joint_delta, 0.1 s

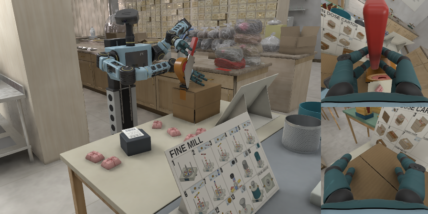R joints 77 9 -83 93 -149 49 -36, 546 186 1021, 63 63 -45, 71 -71 0, 99, tips 19 -58 131, 19 57 132, -19 59 131, -19 -57 131. L joints 147 36 -121 122 -121 55 30, 544 66 1205, 91 -19 -37, 0 -90 44, 15, tips 18 16 131, 19 -15 130, -19 -15 130, -19 16 130. Torso joints 666. Base. Camera 1529 -1102 1396, -69 64 -33, 69 73 -3

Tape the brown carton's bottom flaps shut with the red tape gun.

R502521505561493540520501t500500500i500500500m500502500r500498500 L504556480533475485501485t500475488i501540472m500539471r500458471 B500500500
